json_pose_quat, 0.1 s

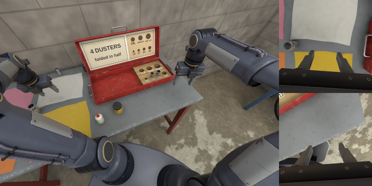R 473 -79 181, 0 0 -100, 34 -94 0, 69. L 248 586 137, 20 16 -97, 62 -78 0, 59. Base. Camera 43 23 591, 59 18 -79, 29 -96 0
{"right": {"position": [0.473, -0.079, 0.181], "rotation": [0.001, -0.985, -0.170, 0.000], "gripper": 0.069}, "left": {"position": [0.248, 0.586, 0.137], "rotation": [0.044, -0.937, -0.325, -0.122], "gripper": 0.059}, "base": [0.000, 0.000, 0.000]}

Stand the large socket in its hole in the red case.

{"left": {"position": [0.222, 0.624, 0.136], "rotation": [0.051, -0.927, -0.350, -0.129]}, "base": [0.000, 0.000, -0.001]}
